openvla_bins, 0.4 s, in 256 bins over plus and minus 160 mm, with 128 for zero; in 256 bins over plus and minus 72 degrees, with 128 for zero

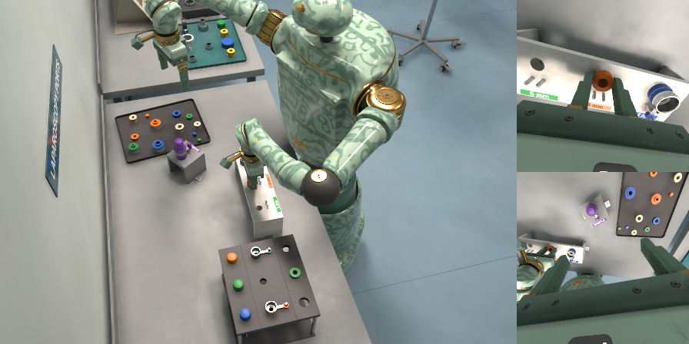R -243 -280 1372, 0 65 76, -59 -61 52, 110. L -20 30 1484, 0 64 76, -27 -74 62, 31. Base. Camera 1254, 0 -65 -76

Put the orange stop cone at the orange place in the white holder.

128 128 128 128 128 128 255 128 128 128 128 128 128 104 128 128 128
